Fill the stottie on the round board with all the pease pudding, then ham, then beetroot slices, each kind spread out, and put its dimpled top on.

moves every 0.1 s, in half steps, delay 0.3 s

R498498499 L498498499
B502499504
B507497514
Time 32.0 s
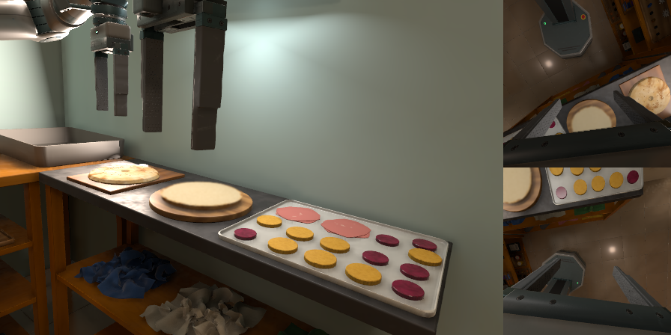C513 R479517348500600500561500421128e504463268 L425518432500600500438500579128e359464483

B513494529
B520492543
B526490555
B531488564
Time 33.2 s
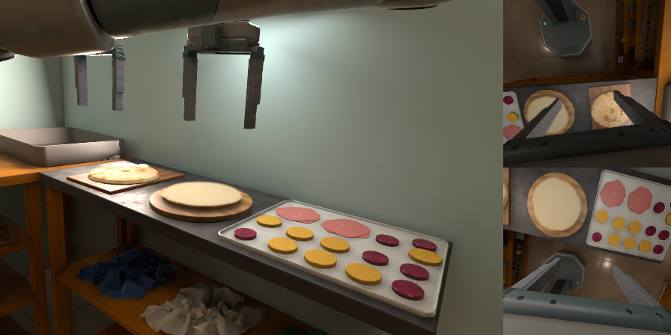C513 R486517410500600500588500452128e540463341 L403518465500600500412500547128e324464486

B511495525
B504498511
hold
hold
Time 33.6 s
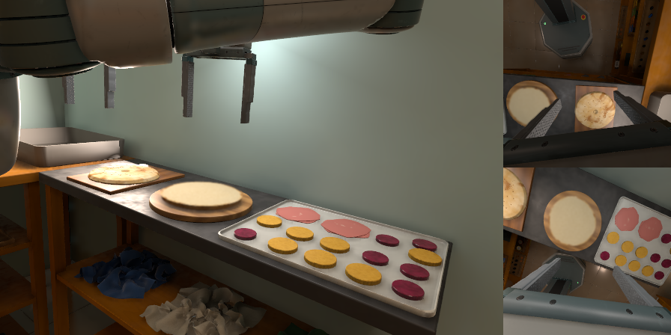C513 R482517431500600500594500465128e546463374 L393518474500600499406500535128e310464483

hold
hold
R520514496500508500495 L497500505499490502500
R540528491500516500486 L495500511497480501496
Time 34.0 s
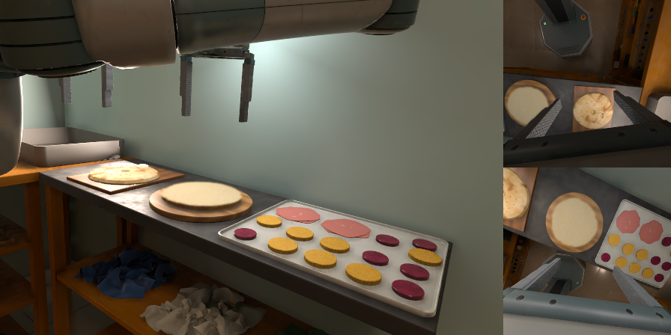C513 R482517432500600500594500466128e546463378 L391518474500600500406500534128e308464482

R566548483500528500500 L492500516497468501500
R584562478500534500492 L491502522495462502500
R595572477500540500500 L490502526495458502500
R599574479501540498491e527546417 L489504528494456504496
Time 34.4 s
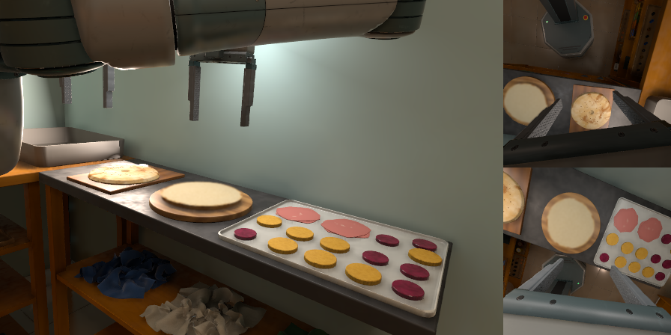C513 R486520432500600500592500461114e547465376 L391518476499600499404500527124e308464482

R599574479501540498500e521542419 L487504527496454503500
R597574478501540498491e516540426 L487504527496454503500
R598574476501540498500e512538430 L487502527495454502500
R597574478501542498492 L489502528495454502495
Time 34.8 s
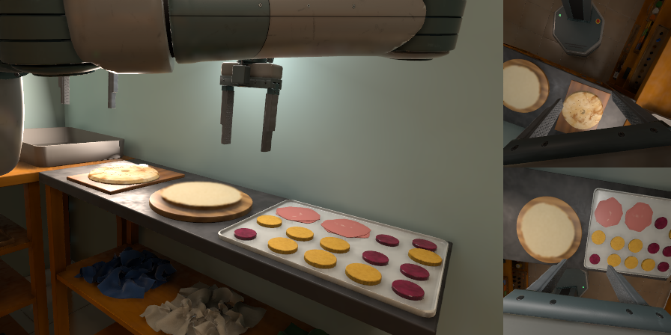C513 R500531429499600500582500443097e552473362 L390519480499600495400499505120e307465482

R597574478501542498500 L489502528494454504500
R595576479500540500495 L489502528494454504500
R580586481500534500500 L489502528494456504500
R563592484501526498500 L489504528495456502496e495496497
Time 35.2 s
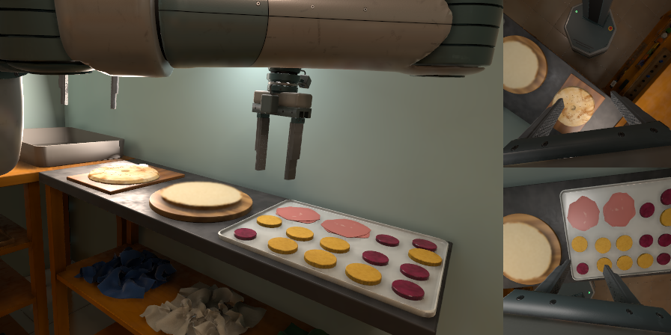C513 R517544425500600500566500425080e555480349 L388519485499600492403497478115e305465482

R538586490501516498500 L489504528496456503500e495496497
R518570495501508498500 L489504528496454503500
R505542498 L489502528495454502500
L489502528495454502495
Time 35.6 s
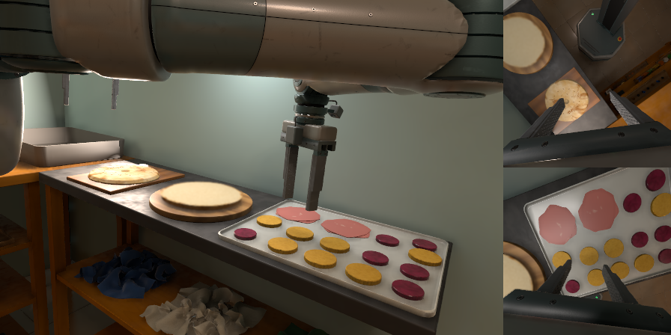C513 R533561422499600500547500412075e555485340 L386520490500599487414493450111e304465481

L489502528495454502500
L489502528496454503500
L489504528495456502500
L490504529495456502496
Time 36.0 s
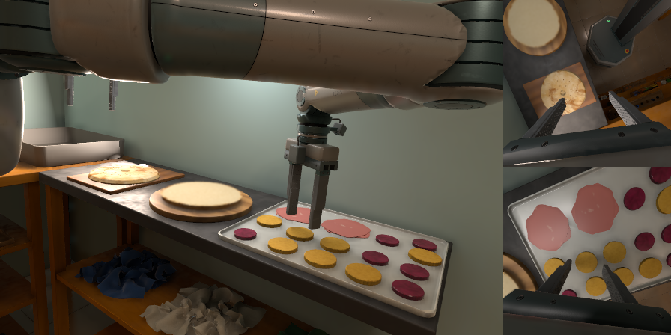C513 R535569422499600500545500411075e555488340 L385521495502599484429490431106e303465481

L490504529494456504500
L490502529496454505500
L491502527496454503500
L491502527495454502495e496496498
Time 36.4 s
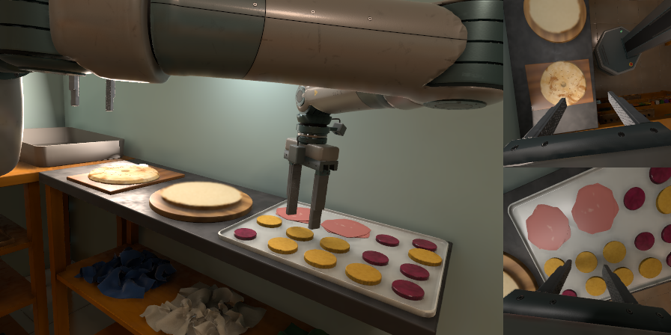C513 R535569421500600500545500411075e555488340 L383522501505598482453486413102e302466481

L490502529495454502500
L488502530495454502500
L490504531496454503500
L490504529495456502496
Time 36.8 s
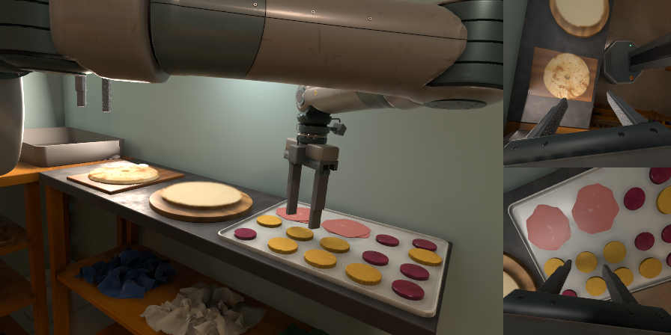C513 R535568422500600500545500411075e555488340 L382522505508598480479482404097e301466481

L490502529495456502500
L490502529494456504500
L490502529496454505500
L490502529496454505495
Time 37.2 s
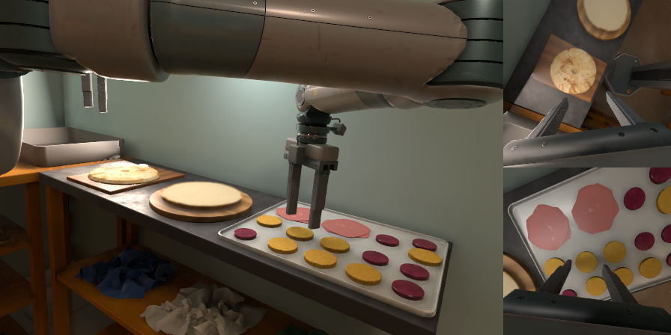C513 R535569422500600500545500411075e555488340 L381523511512597480506479402093e300466480

L490502529496454503500
L490502531495454502500
L490504529495454502500
L490504531495456502495
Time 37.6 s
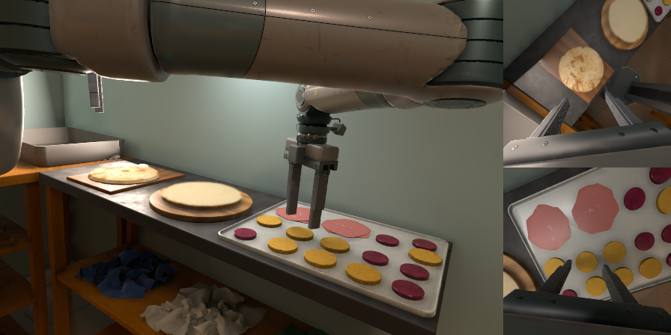C513 R535569422500600500545500411075e555488340 L379524516515597480533476409088e300466480

L492504530496456503500e503494499
L491502531496456503497
L492502530496454503500
L490502529495456502500
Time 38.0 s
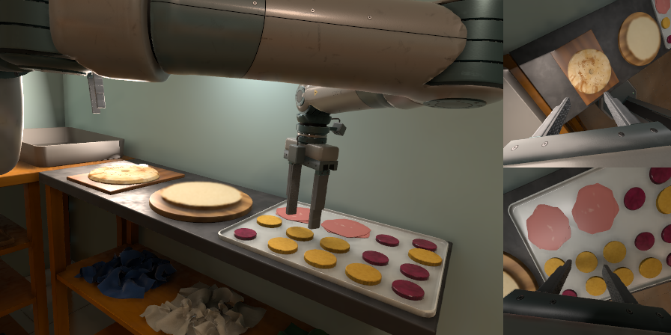C513 R535569422500600500545500411075e555488340 L378525521519596481554474420083e299467480

L490502524495462502500
L491502518496470503500
L495500511499482502500
hold
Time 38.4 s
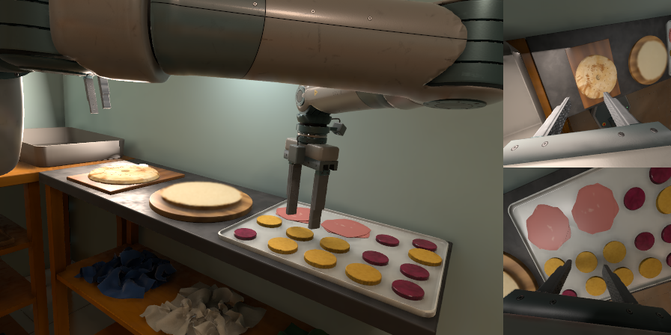C513 R535569421500600500545500411075e555488340 L377525527522596484575473440080e299466480

hold
hold
hold
hold
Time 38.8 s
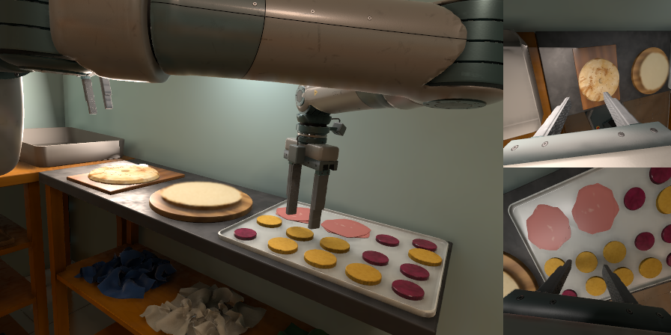C513 R535569422500600500545500411075e555488340 L376526529523596486582473449080e299466480

L497498496
R496496498 L495496496
hold
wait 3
R498518499
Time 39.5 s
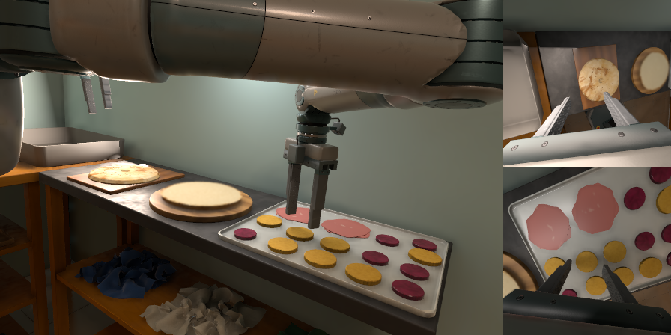C513 R534568421500600500545500411075e555488340 L376525529523596486581473449080e299466480

R498536499
R498544499
R500538500
R498530499
R499524497
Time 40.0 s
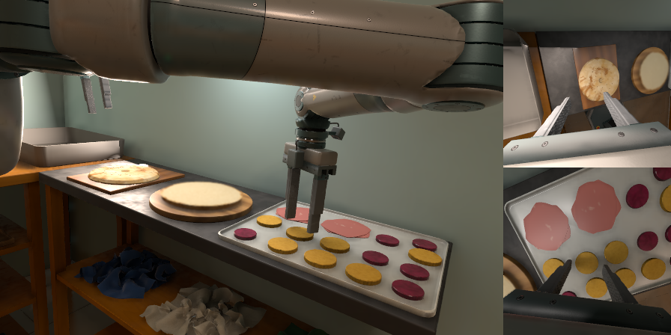C513 R534572422500600500545500411075e555489340 L376525529523596486581473449080e299466480

R498514499
R498506499
hold
hold
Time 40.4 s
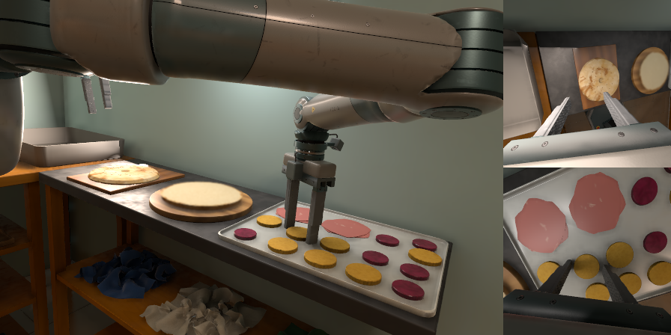C513 R534578422500600500545500411075e555490341 L376525529523596486581473449080e299466480

R498498499
R498496499500500500484
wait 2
R499496497500500500497
hold
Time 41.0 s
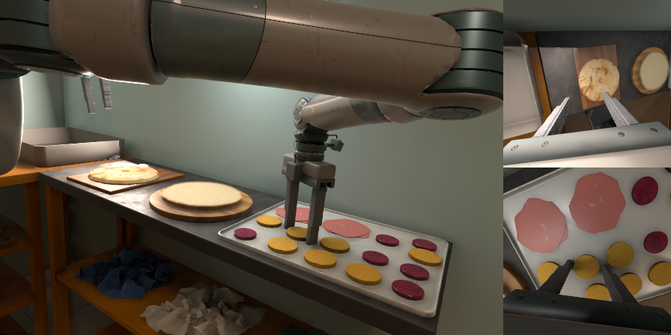C513 R534578422500600500545500411075e555491341 L376525529523596486581473449080e299466480

hold
R498494499
R498482499
R498468499e501486503
